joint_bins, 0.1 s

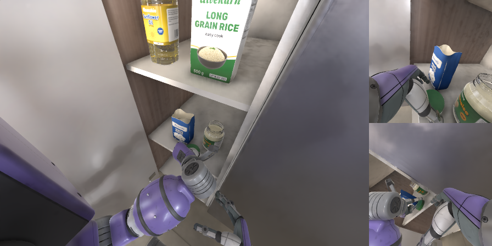R joints 16 34 -36 129 4 -13 99, 350 30 62, 11 98 -16, 96 -14 -24, 96, tips 15 -12 123, 21 106 124, 4 106 125, -13 107 122. L joints 39 9 -28 122 -47 -96 122, 510 192 42, 68 0 -74, 0 -100 0, 58, tips 15 3 125, 15 -96 125, 6 -43 74, -10 -40 66. Torso joints 137. Camera 238 45 508, 59 39 -71, 55 -83 0

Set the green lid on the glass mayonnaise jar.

128 128 128 128 128 128 128 255 128 128 128 128 128 128 128 128 128 128 128 128 131 126 130 122 131 126 123 117 128 125 128 128 131 128 128 128 128 128 128 128 128
